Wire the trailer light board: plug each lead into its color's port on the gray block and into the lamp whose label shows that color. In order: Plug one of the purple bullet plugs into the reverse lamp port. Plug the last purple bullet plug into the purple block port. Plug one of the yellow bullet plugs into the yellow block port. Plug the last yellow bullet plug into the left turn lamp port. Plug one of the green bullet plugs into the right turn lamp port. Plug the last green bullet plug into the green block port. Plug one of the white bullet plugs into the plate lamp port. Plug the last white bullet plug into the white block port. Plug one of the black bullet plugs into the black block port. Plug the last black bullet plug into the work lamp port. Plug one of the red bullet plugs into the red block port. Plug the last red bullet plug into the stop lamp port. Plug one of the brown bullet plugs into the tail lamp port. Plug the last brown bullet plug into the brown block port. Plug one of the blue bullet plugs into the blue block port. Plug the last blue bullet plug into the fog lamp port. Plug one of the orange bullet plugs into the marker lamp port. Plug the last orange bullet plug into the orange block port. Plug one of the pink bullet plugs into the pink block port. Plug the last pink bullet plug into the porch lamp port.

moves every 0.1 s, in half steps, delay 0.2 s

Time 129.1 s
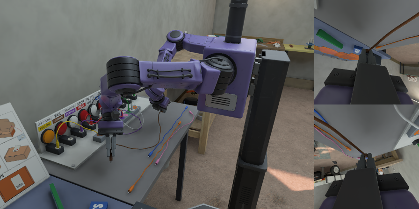C523 R510632546523579557417485553010e527545580 L459633445508581441598505520008e480545409

R397444433471522535500e500488496 L429448566542494514500
R397450433471522535500e496496489 L427452567542494514500
R396456431471522535500e495500487 L425458566542494514500
R394462431471520535500e490510480 L423462566542492514500
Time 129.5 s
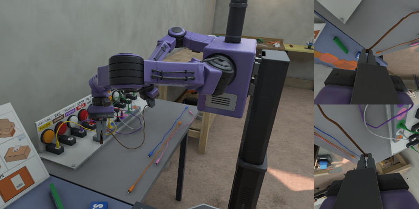C523 R493621534512591540428480567010e527542579 L448623456504593463596506526008e482543406

R392466432471520535500e489514476 L421468567542492514500
R392470430471520537500e487518473 L421474567542492514500
R392476430469522538500e486520469 L418480566542492514500
R391484428469522538500e487524466 L418488566542494514500
